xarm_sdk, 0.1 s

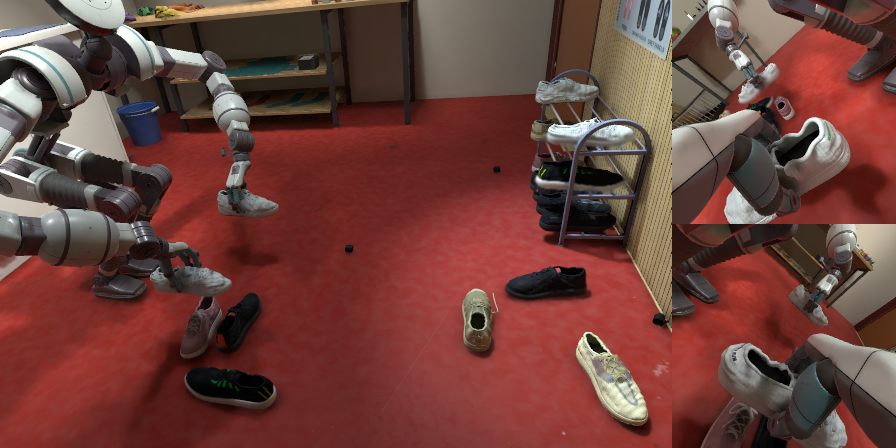R 474 -244 247, 11 0 -99, 0 100 0, 69, tips 21 15 153, 29 104 154, 6 106 155. L 474 244 247, 11 0 -99, 0 100 0, 66, tips 21 -14 153, 30 -99 155, 5 -101 155. Base. Camera 1305 -1283 1109, -24 82 -51, 97 22 -11
right.set_servo_cartesian([474.5, -244.3, 246.8, 179.8, 6.3, -180.0])
right.set_gripper_position(496)
right.move_thumb(21.2, 14.9, 153.2)
right.move_index(29.4, 104.0, 154.5)
right.move_middle(5.6, 105.7, 154.6)
left.set_servo_cartesian([473.6, 243.9, 247.0, 179.7, 6.1, 180.0])
left.set_gripper_position(470)
left.move_thumb(20.9, -13.7, 153.4)
left.move_index(29.9, -99.1, 154.6)
left.move_middle(5.4, -100.8, 154.7)
base.move(0.0, 0.0, 0.0)

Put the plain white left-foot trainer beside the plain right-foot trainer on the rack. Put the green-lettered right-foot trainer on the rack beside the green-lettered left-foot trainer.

right.set_servo_cartesian([474.3, -244.4, 248.0, 179.8, 6.4, -180.0])
right.set_gripper_position(390)
right.move_thumb(22.9, 40.0, 150.2)
right.move_index(29.1, 86.3, 152.7)
right.move_middle(5.9, 97.4, 153.2)
left.set_servo_cartesian([473.4, 243.9, 248.1, 179.7, 6.2, 180.0])
left.set_gripper_position(365)
left.move_thumb(21.8, -40.6, 149.4)
left.move_index(29.7, -82.3, 151.7)
left.move_middle(5.5, -91.0, 153.0)
base.move(11.8, 30.4, 0.0)
